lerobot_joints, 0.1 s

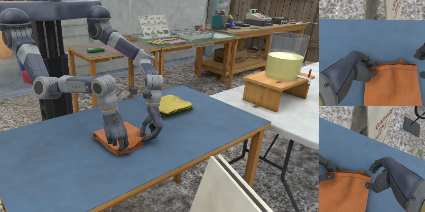R joints -4 59 -20 42 17 -85 38, 641 -65 72, -35 28 -89, 87 -25 -42, 36, tips 15 21 125, 24 72 126, 7 72 126, -10 40 66, -22 40 59. L joints 18 65 -74 48 66 -68 61, 618 72 33, -33 -50 -80, -78 -32 53, 1, tips 19 -42 123, 24 -59 126, 10 -57 125, -10 -43 56, -22 -42 51. Torso joints 566. Base. Camera 1411 -600 639, -66 63 -41, 68 73 3
{"right_j1.pos": -3.7, "right_j2.pos": 59.2, "right_j3.pos": -20.2, "right_j4.pos": 42.3, "right_j5.pos": 17.3, "right_j6.pos": -84.6, "right_j7.pos": 38.4, "right_grip.pos": 38, "right_thumb_x.pos": 15.0, "right_thumb_y.pos": 21.2, "right_thumb_z.pos": 124.6, "right_index_x.pos": 23.5, "right_index_y.pos": 72.3, "right_index_z.pos": 125.5, "right_middle_x.pos": 6.7, "right_middle_y.pos": 72.3, "right_middle_z.pos": 125.5, "right_ring_x.pos": -10.1, "right_ring_y.pos": 40.0, "right_ring_z.pos": 66.0, "right_little_x.pos": -21.9, "right_little_y.pos": 39.5, "right_little_z.pos": 59.5, "left_j1.pos": 17.5, "left_j2.pos": 65.0, "left_j3.pos": -73.9, "left_j4.pos": 48.4, "left_j5.pos": 65.9, "left_j6.pos": -68.3, "left_j7.pos": 61.1, "left_grip.pos": 1, "left_thumb_x.pos": 18.9, "left_thumb_y.pos": -41.5, "left_thumb_z.pos": 123.1, "left_index_x.pos": 24.3, "left_index_y.pos": -58.6, "left_index_z.pos": 125.9, "left_middle_x.pos": 9.8, "left_middle_y.pos": -57.1, "left_middle_z.pos": 125.2, "left_ring_x.pos": -10.0, "left_ring_y.pos": -43.4, "left_ring_z.pos": 55.8, "left_little_x.pos": -21.9, "left_little_y.pos": -41.8, "left_little_z.pos": 50.8, "t1.pos": 566.1, "forward.pos": 0.0, "left.pos": 0.0, "turn_left.pos": 0.0}

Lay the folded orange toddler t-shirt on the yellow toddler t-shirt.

{"right_j1.pos": -3.7, "right_j2.pos": 59.4, "right_j3.pos": -20.0, "right_j4.pos": 41.6, "right_j5.pos": 17.6, "right_j6.pos": -84.5, "right_j7.pos": 38.2, "right_grip.pos": 40, "right_thumb_x.pos": 15.0, "right_thumb_y.pos": 19.2, "right_thumb_z.pos": 124.6, "right_index_x.pos": 23.5, "right_index_y.pos": 74.3, "right_index_z.pos": 125.5, "right_middle_x.pos": 6.7, "right_middle_y.pos": 74.3, "right_middle_z.pos": 125.5, "right_ring_x.pos": -10.2, "right_ring_y.pos": 40.3, "right_ring_z.pos": 66.1, "right_little_x.pos": -21.6, "right_little_y.pos": 39.5, "right_little_z.pos": 59.6, "left_j1.pos": 17.5, "left_j2.pos": 65.0, "left_j3.pos": -73.9, "left_j4.pos": 48.3, "left_j5.pos": 65.9, "left_j6.pos": -68.3, "left_j7.pos": 61.1, "left_grip.pos": 0, "left_thumb_x.pos": 18.8, "left_thumb_y.pos": -67.3, "left_thumb_z.pos": 110.7, "left_index_x.pos": 20.4, "left_index_y.pos": -42.3, "left_index_z.pos": 119.3, "left_middle_x.pos": 5.6, "left_middle_y.pos": -42.2, "left_middle_z.pos": 117.2, "left_ring_x.pos": -10.1, "left_ring_y.pos": -43.6, "left_ring_z.pos": 55.4, "left_little_x.pos": -21.2, "left_little_y.pos": -41.0, "left_little_z.pos": 51.6, "t1.pos": 566.1, "forward.pos": 0.0, "left.pos": 0.0, "turn_left.pos": 0.0}
